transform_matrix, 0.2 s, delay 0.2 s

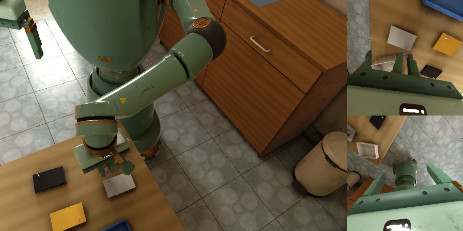R 466 -95 272, 0 0 -100, 0 -100 0, 110. L 621 149 64, 0 0 -100, 66 -75 0, 13. Camera 904 291 685, -62 0 -78, -13 98 11
right matrix: 1.000 -0.001 -0.002 0.466 -0.001 -1.000 0.000 -0.095 -0.002 0.000 -1.000 0.272; gripper: 0.110
left matrix: 0.750 0.661 0.001 0.621 0.661 -0.750 0.002 0.149 0.002 0.000 -1.000 0.064; gripper: 0.013

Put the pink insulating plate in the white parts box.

right matrix: 1.000 0.000 -0.001 0.465 0.000 -1.000 0.000 -0.095 -0.001 0.000 -1.000 0.273
left matrix: 0.639 0.769 0.007 0.555 0.769 -0.639 0.003 0.115 0.007 0.004 -1.000 0.077; gripper: 0.010
